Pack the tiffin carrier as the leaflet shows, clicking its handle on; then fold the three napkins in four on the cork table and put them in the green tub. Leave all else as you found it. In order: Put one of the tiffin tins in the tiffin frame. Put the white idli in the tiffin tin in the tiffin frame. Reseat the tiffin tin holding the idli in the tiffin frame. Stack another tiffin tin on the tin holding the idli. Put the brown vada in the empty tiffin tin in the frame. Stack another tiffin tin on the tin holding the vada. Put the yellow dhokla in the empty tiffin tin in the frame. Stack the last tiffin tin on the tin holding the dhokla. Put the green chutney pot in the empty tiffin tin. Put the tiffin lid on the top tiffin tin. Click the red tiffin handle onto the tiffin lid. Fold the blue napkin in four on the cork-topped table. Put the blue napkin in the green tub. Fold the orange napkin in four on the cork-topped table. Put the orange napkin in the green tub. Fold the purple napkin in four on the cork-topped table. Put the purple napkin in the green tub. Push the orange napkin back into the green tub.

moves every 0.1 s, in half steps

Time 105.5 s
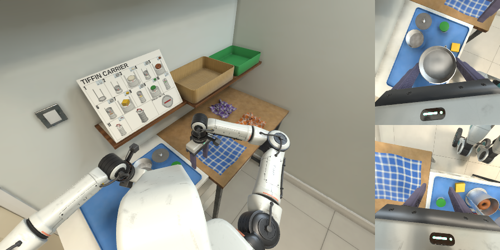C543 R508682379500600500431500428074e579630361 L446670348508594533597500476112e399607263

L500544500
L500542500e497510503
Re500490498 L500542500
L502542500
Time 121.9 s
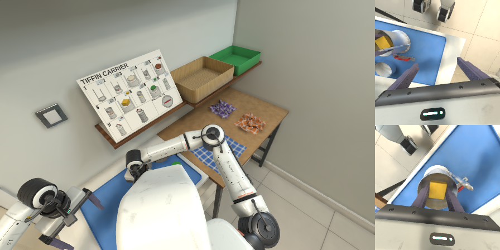C543 R446696347500600500401500516050e519619361 L402667303500600500460500409128e379618234

R500506500
hold
hold
R500502500500500500512
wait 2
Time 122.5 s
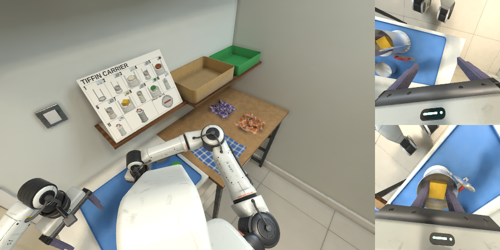C543 R446697347500600500401500516051e519619362 L402667303500600500460500409128e379618234

hold
hold
hold
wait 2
R500482500
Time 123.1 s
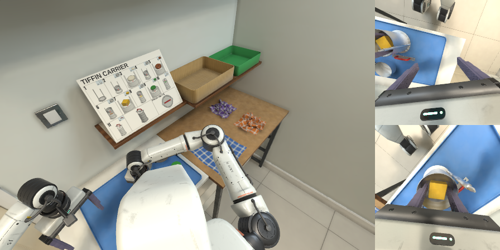C543 R446697347500600500401500516062e519619362 L402667303500600500460500409128e379618234

R500464500
R500442500
R500426500e505462486
R500414500
